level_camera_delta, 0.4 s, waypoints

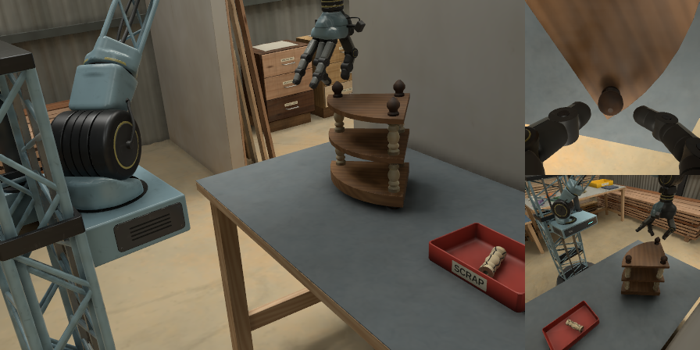R 171 364 1518, 0 100 0, -78 0 -63, 46, tips 0 -36 176, 30 116 164, 0 33 178, -30 120 160. Base. Camera 684, -4 39 92, 99 10 0

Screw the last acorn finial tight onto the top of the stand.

R468431477500500500532t500483500i500507494m500517500r500504497 B500500500
